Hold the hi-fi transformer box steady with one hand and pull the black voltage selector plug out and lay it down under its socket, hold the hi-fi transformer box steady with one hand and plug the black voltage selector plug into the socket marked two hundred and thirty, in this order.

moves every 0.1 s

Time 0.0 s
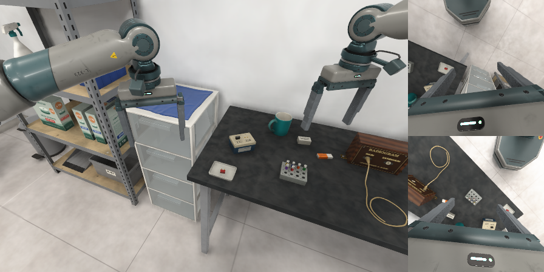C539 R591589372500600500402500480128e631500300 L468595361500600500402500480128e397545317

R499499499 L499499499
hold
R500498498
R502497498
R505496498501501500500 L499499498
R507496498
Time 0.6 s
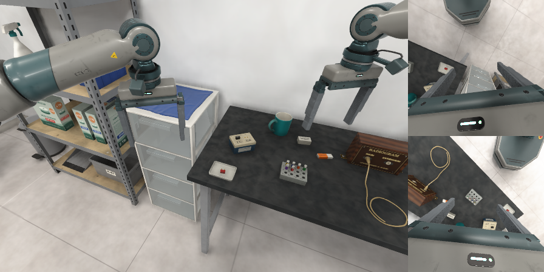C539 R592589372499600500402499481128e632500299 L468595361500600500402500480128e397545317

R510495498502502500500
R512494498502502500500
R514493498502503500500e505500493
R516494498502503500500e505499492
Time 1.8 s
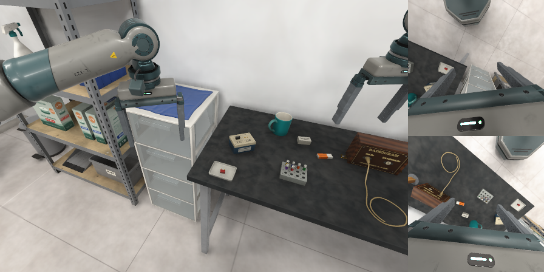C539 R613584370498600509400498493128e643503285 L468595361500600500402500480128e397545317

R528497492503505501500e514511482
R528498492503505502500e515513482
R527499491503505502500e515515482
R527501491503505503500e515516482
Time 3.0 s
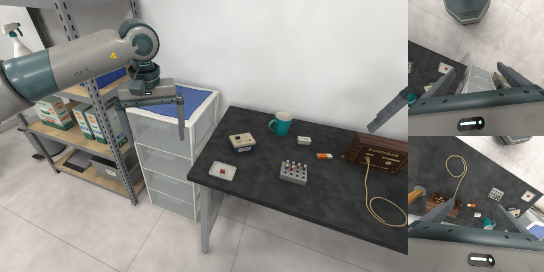C539 R636591364488597521401486507128e659525266 L468595361500600500402500480128e397545317

R504518499502501505500e509534498
R500518501502500505500e508536500
R496519504502499505500e506537505
R492519507502498504500e505540507
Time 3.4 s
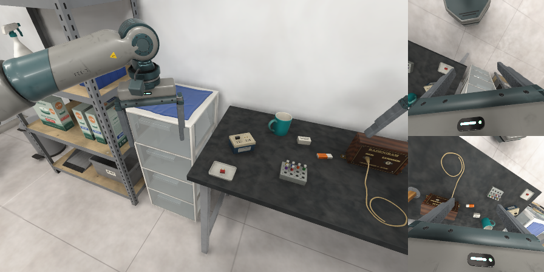C539 R636597365482596523402480507128e662535265 L468595361500600500402500480128e396545317

R488519509502498504500e503539511
R484518512503497504500e502539514
R481516514503496503500e499536518
R476514517503495503500
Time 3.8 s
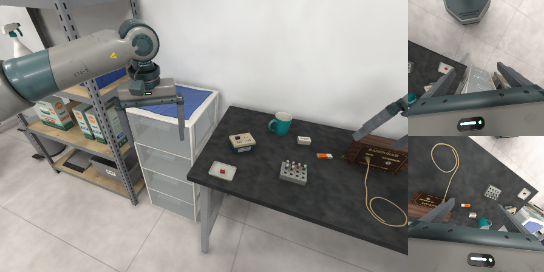C539 R631604370476594525403475502128e662547268 L468595361500600500402500480128e396545317

R473512519503494503500
R470509521503494502500e493531529
R467506523503493502500e491527531
R464503524503492501500e489521533
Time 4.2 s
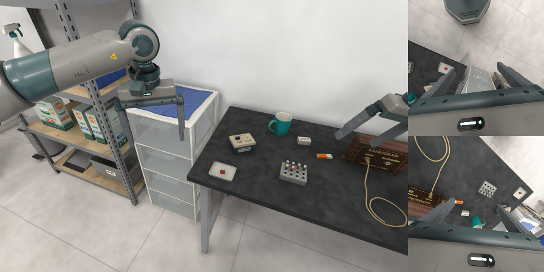C539 R621608377472592526404472494128e660557276 L468595361500600500402500480128e396545317

R461500526504491500500e486519536
R458497528505490499500e484515538
R454496530505488497500e480513543
R450497531505485496500e477510545
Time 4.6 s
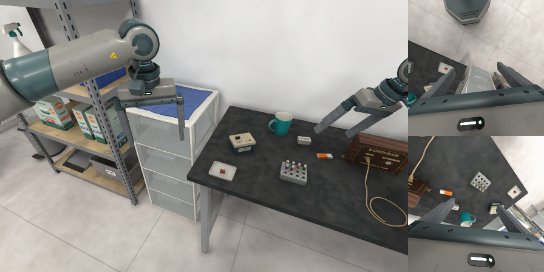C539 R607607387470592527405474481128e655562288 L468595361500600500402500480128e397545317

R444498534506480494500e471507552
R438499536507475491500e465505556
R433500536508470489500e459500560
R431501534508468487500e455497559
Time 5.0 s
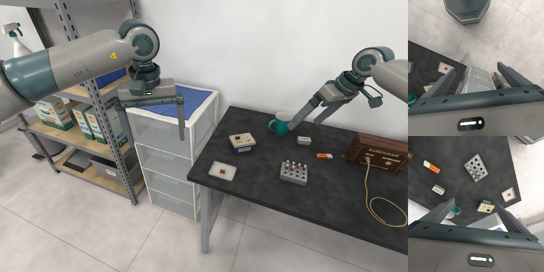C539 R586608400471593525414486452128e645564306 L468595361500600500402500480128e397545317

R432502531508466485500e453493555
R433501528507466484500e449492553
R435499525507466484500e447488550
R438498523507468484500e446486546
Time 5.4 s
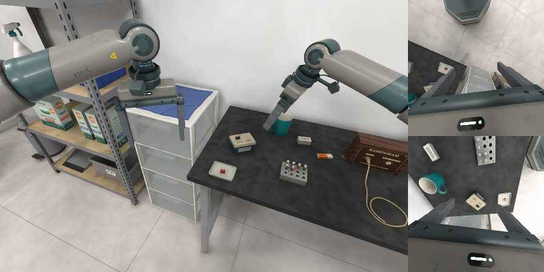C539 R564608409479595522439505421128e629561324 L468595360500600500402500480128e397545317

R441497521506470484500e446484541 Le502501501
R443497520506472484500e444482538
R445496518505474484500e443484534
R448497517505477485500e443483530 Le502500501
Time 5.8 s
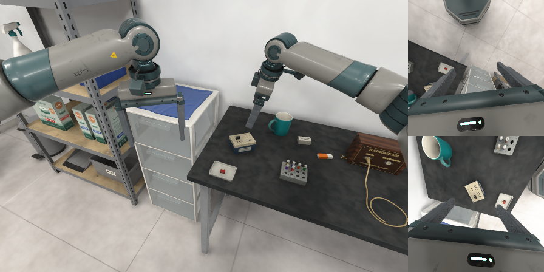C539 R545608417490597523471519406128e611555337 L468595360500600500402500480128e397545317

R452498515504480485500e445484525
R455498514503482486500e443484523
R458498512503484486500e445484519
R461498510502486486500e445487516
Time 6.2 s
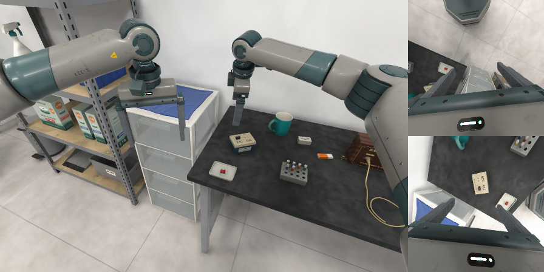C539 R530608422501597525495525403128e593549345 L468595360500600500402500480128e397544317

R465498509502488486500e446487513
R469499507501489486500e446488511
R474499505501490486500e450488508
R480497502501491485500e453488506
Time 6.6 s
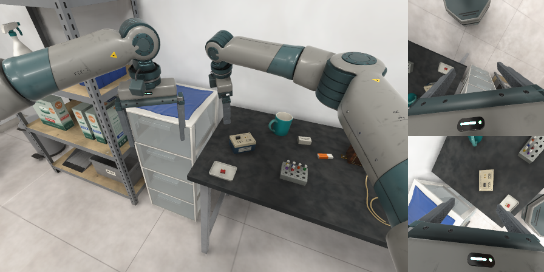C539 R520608424514595526512525404128e576544348 L468595360500600500402500480128e397544317

R487496500500493483500e454488503
R494494497499494482500e455487502
R501493495498495480500e457488500
R508490493497497480500e461489499
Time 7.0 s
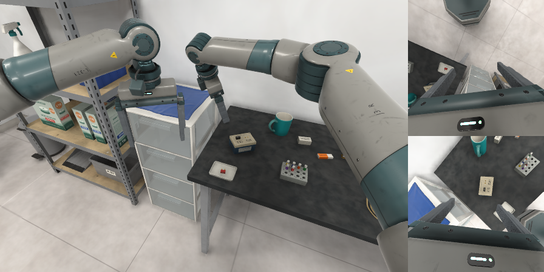C539 R518607424532591527524520405128e562539349 L468595360500600500402500480128e397544317

R513488492497498481500e466491499
R516486492497500482500e469492498
R518486491497500483500e474493498
R518485491497501484500e477494497
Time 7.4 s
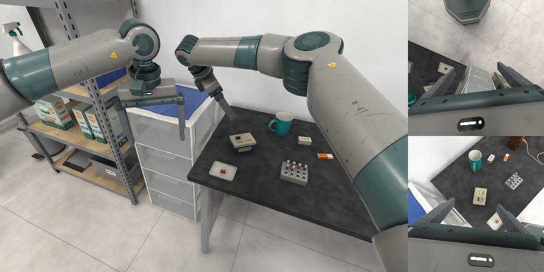C539 R523603422550583524528511404128e554535348 L468595360500600500402500480128e397545317

R517485491497502486500e480496497
R516485491497502487500e482497497
R515486492498502489500e484497498
R513487493498502490500
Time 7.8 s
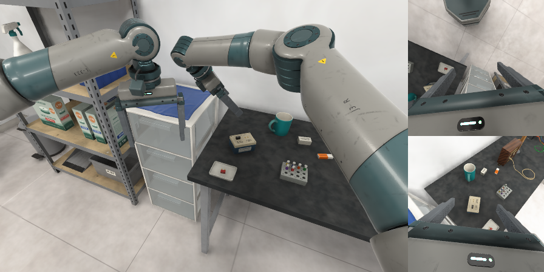C539 R529598419562576520527504404128e549532348 L468595360500600500402500480128e398544317

R511489494499502492500
R508491494499502494500
R506492495499501496500
R504494496499501497500
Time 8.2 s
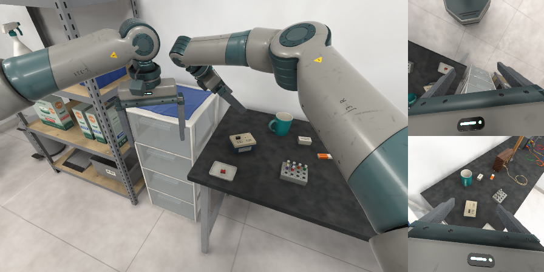C539 R531595418567572518525500403128e547531347 L468595360500600500402500480128e398544317

hold
R501498498500500499500
hold
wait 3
R501499498
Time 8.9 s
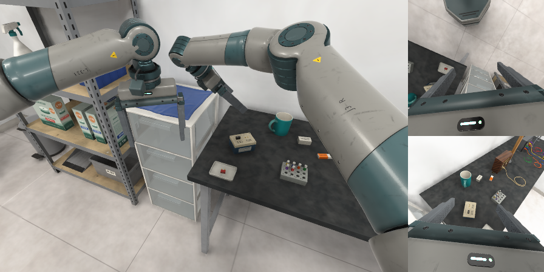C539 R532595418568571517525500403128e546531347 L468595360500600500402500480128e397544317

R501498497
hold
hold
hold
R501500498 L500500499
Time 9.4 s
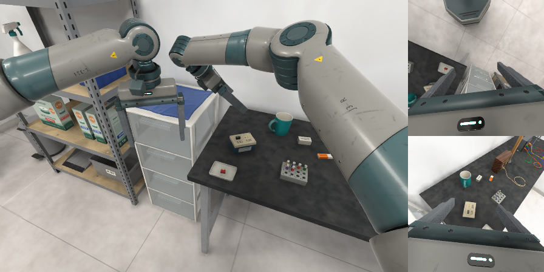C539 R532595417568571517525500403128e547531347 L468595360500600500402500480128e397544317

R501504498e494507500 L500504499e502509501
R501512498e494515500 L501512499e502516501
R500521499e494525500 L501522499e501525501
R500529499e495532501 L500529499e501530501
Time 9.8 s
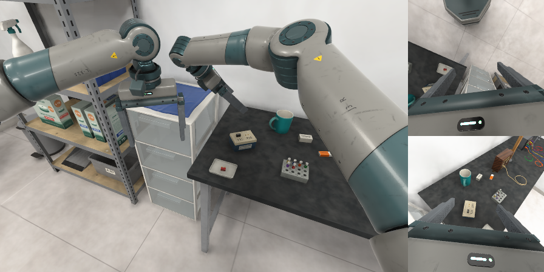C539 R532595417568571517525500403128e547529347 L468595360500600500402500480128e398544317

R500533499e495535501 L500533499e500533501
R500531498e495534501 L500531499e500532501
R500528498e496533501 L500528498e501530501
R501524498e496530501 L500524498e501527501
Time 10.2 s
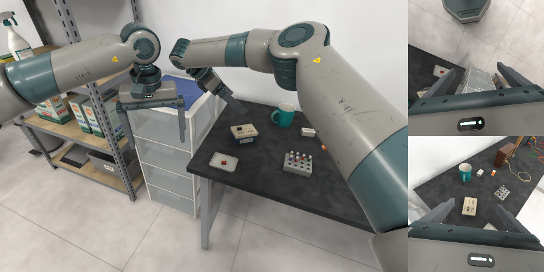C539 R532597417568571517525500403128e547530347 L468597360500600500402500480128e397545317

R501522498e496529500 L500522498e501525501
R500516499e495525499 L500516499e502522501
R500509499 L500509499
hold
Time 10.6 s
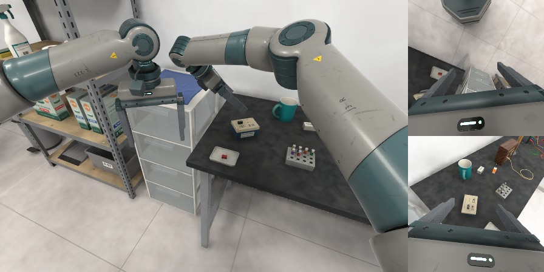C539 R532595417568571517525500403128e547530347 L468595360500600500402500480128e398545317

hold
hold
hold
hold
R500500499500500500491 L502504501502495500488e499496499
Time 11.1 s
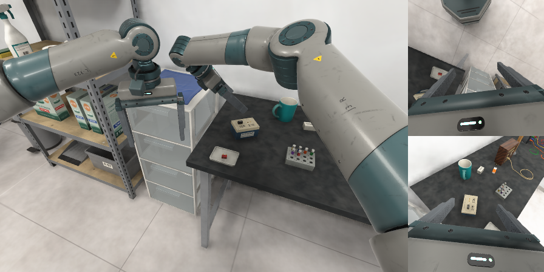C539 R532595417568571517525500403128e547531347 L468595360500600500402500480128e398545317

R500499499500500500481 L504510502505489499477e497493498
R500500499 L509521504510478498500e492499496
R501501499500500500491 L514531506515468496488
R501502500 L521536508517461493500
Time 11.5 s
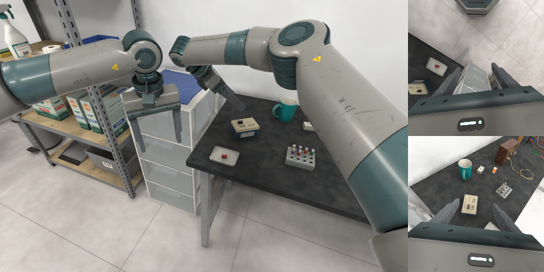C539 R532595418568571517525500403100e546531347 L471601362501600510409504460093e396544316

R501503500500500500491 L526536509518458490488
R500503501 L532531509518458487500
R500504501500500500491 L537527509518459485489
R500505501 L540520509518460483500
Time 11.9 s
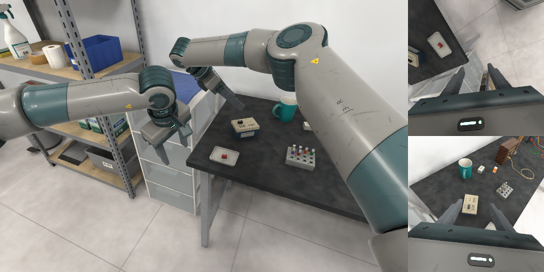C539 R532596418568571517525500403082e546532347 L480612365503595531440526425070e398552318

R500506502501500500490 L542515510518460481488
R501506502 L545509511518461478500
R501506503500500500491 L546505511517462476488
R501507503 L545501513517464474500
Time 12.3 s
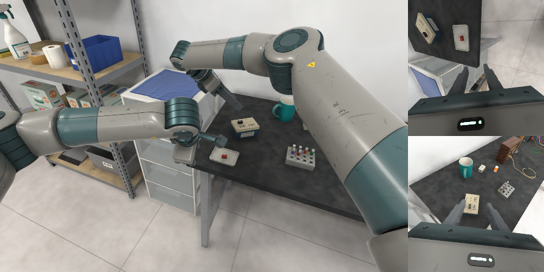C539 R532599420568571517525500403063e545534348 L495617369505585552488552415046e408563321

R500509503500500500491 L545498514517465472489
R500510503 L543496516517466470500
R500510504501500500491 L543494517517468469488
R500511504 L541493520517470467500e536525501
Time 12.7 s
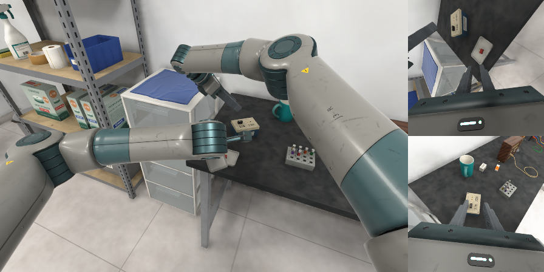C539 R532602421568571517524500403045e543537348 L510616375507572569539562432023e422577323

R501512504500499500490 L540493522517472466489e534504504
R501513503 L537493526517474464500e531489506
R502513503500500500491 L535495528516476463488e531485506
R501512503 L531496529515479463500e531475507
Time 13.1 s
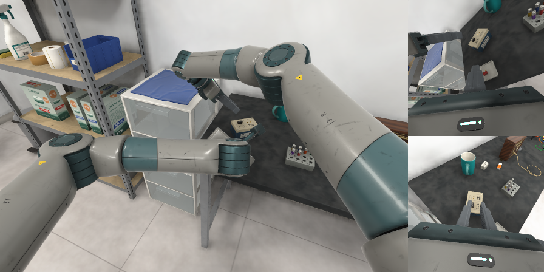C539 R532607423568571517525500403026e541541348 L523615384508554584580547462000e433577324

R501511503 L527497529514482465500e535458508
R501512503 L523498531513486468500e539448507
R502512502 L520499535511488471500e542450503
R503513502 L517501539509491476500e542464500
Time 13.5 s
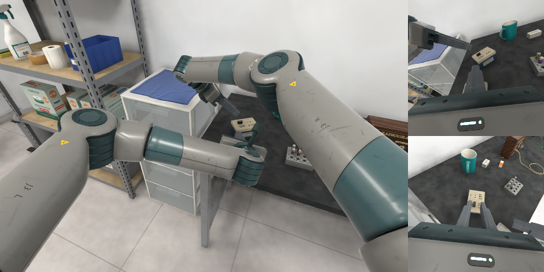C539 R533612424568571517524500403026e540545348 L532615394509537593597516485000e447562326

R503513502e495513499 L515503542506494482500e537480498
R503514501 L511506540504497488500e528495497
R502509501 L507505536e519502497
R501507499 L503505526e511507498
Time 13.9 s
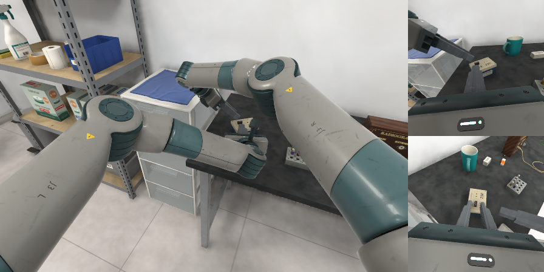C539 R534617426568571517525500403026e539548348 L537617408509529595600500490000e457557325

R501504499 L501504517
R501503498 L500503510
hold
hold
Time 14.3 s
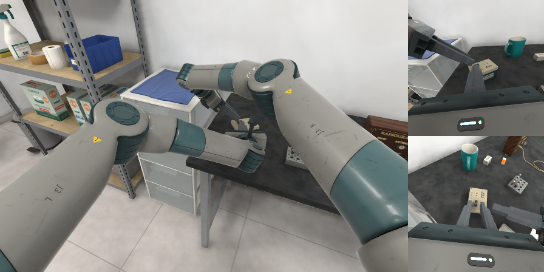C539 R534618426568571517525500403026e539548348 L538618413509529595600500490000e459559325

hold
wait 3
R499498498 L498498498
hold
L498497498
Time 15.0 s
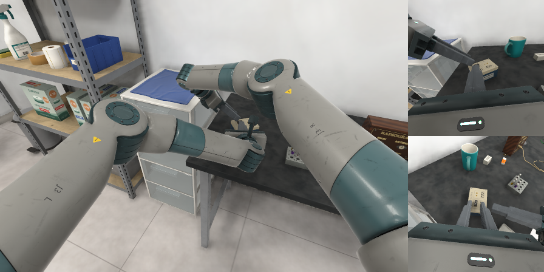C539 R534618426568571517525500403026e539548349 L537618413509529595600500490000e459559325

hold
R499499498
hold
hold
R501501498 L499502504
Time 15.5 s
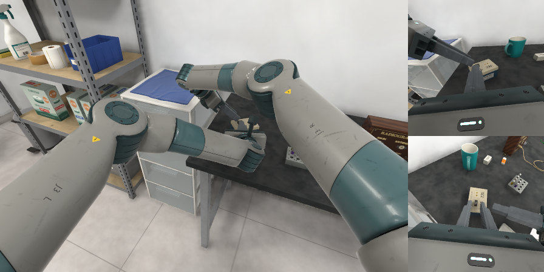C539 R534618426568571517525500403026e539549348 L537618413509529595600500490000e459559325

R502503498500499499494 L500506509
R505508499 L500512511e511510498
R507511500 L500516511e512510497
R508511500 L500516506500500500500e512507497
